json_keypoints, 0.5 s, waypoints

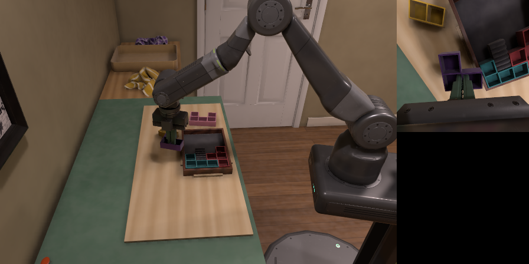R 653 -22 91, 0 0 -100, -100 7 0, 2. Base. Camera 394 816 746, 16 -80 -57, -98 -20 0
{"arm": {"points": [653.6, -21.6, 211.1, 664.2, -22.3, 91.1, 642.4, -20.8, 91.1]}, "base": [0.0, 0.0, 0.000]}

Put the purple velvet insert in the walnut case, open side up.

{"arm": {"points": [632.0, -99.4, 207.9, 638.3, -106.4, 87.9, 625.1, -91.4, 88.0]}, "base": [0.0, 0.1, 0.000]}
